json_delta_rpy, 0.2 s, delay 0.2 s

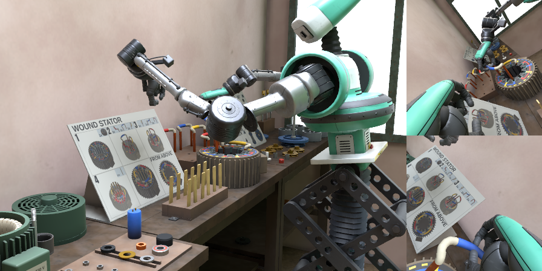R 492 47 972, 21 16 -96, 84 48 26, 1, tips 18 35 106, 19 56 108, 6 45 62, -10 43 55, -22 42 50. L 513 313 1061, 6 -28 -96, -16 94 -29, 13, tips 18 -27 106, 17 -67 108, 6 -43 74, -10 -40 66, -22 -39 60. Base. Camera -332 1619 1250, 46 -87 -18, -88 -47 1

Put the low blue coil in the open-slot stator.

{"right": {"position": {"x": 0.2, "y": 0.4, "z": -5.0}, "grip": 0.00}}
